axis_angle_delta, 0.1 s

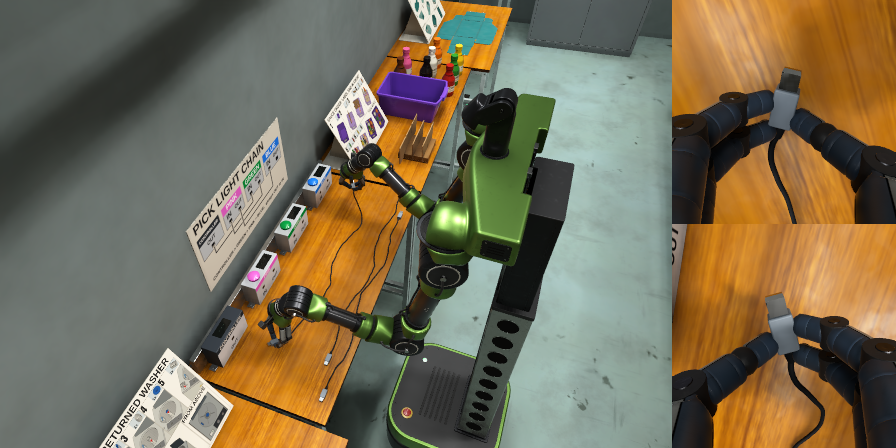R 579 -368 108, 11 -29 -95, -93 -37 1, 8, tips 0 -12 144, 12 14 146, -12 13 146. L 553 358 70, 11 28 -95, 92 -39 -1, 8, tips 0 12 144, 12 -14 146, -12 -12 146. Base. Camera -40 1027 1498, 31 -61 -73, -92 -40 -6

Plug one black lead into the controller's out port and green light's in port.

right position: 3.0 7.1 1.1; rotation: -0.26 -0.16 0.95 21.5; gripper: 0.0; thumb: 0.0 1.7 -0.8; index: 0.0 -1.5 -0.7; middle: 0.0 -1.5 -0.6
left position: 1.3 1.0 1.7; rotation: 0.34 -0.20 -0.92 17.4; gripper: 0.0; thumb: 0.0 -1.7 -0.8; index: 0.0 1.7 -0.7; middle: 0.0 1.4 -0.6
base: 0.0 0.0 0.0
